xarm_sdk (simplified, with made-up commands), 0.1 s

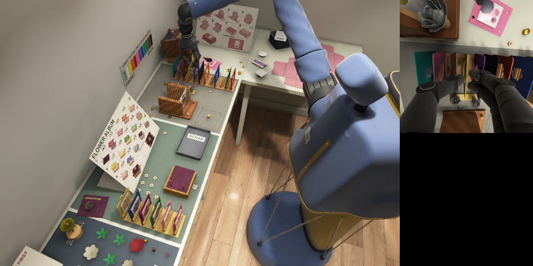R 633 -741 112, -9 3 -100, -94 33 10, 7, tips 0 -16 176, 15 14 178, -15 14 178. Base. Camera 626 655 1204, -2 -62 -78, -100 3 1
arm.set_servo_cartesian([632.9, -740.6, 111.8, 174.3, -0.2, -109.5])
arm.set_gripper_position(40)
arm.move_thumb(0.0, -15.5, 176.5)
arm.move_index(15.2, 14.4, 178.1)
arm.move_middle(-15.2, 14.0, 177.9)
base.move(0.0, 0.0, 0.0)

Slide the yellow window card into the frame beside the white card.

arm.set_servo_cartesian([633.3, -740.5, 111.9, 174.3, -0.2, -109.4])
arm.move_thumb(0.0, -15.6, 176.5)
arm.move_index(15.2, 14.2, 178.0)
arm.move_middle(-15.2, 13.4, 177.8)
base.move(-0.1, 0.1, 0.0)
